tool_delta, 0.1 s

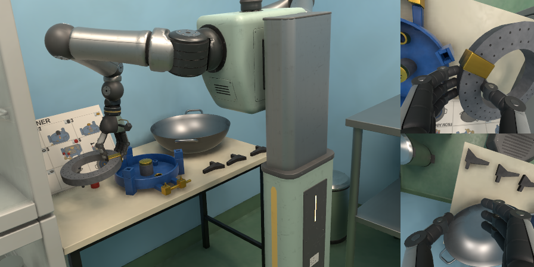R 141 446 1771, 0 100 0, -49 0 -87, 48, tips 0 -33 145, 23 32 146, 0 32 146, -23 32 146. L -354 521 1346, -12 98 -12, -67 -17 -72, 32, tips 0 27 145, 23 -20 146, 0 -23 145, -23 -21 145. Base. Camera 684, -2 32 95, 100 7 0

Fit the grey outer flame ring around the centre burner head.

R501500500500500500500t500500500i500500500m500500500r500500500 L511464490494493526485t500462480i500520492m500519494r500520493 B500500500
